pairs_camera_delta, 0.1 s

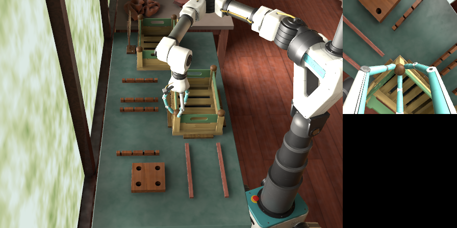R 26 -9 1700, -3 71 70, -30 -68 67, 27, tips 0 -20 199, 17 10 199, -18 10 199. Base. Camera 1328, 2 -71 -71

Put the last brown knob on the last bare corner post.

position x=+0 y=+1 z=+1 rotation rx=+0.0 ry=+0.0 rz=+0.0 grip=-15 thumb thumb_x=+0 thumb_y=+6 thumb_z=-1 index index_x=-10 index_y=-5 index_z=-3 middle middle_x=+10 middle_y=-6 middle_z=-3 | base forward=+0 left=+0 turn_left=+0.0
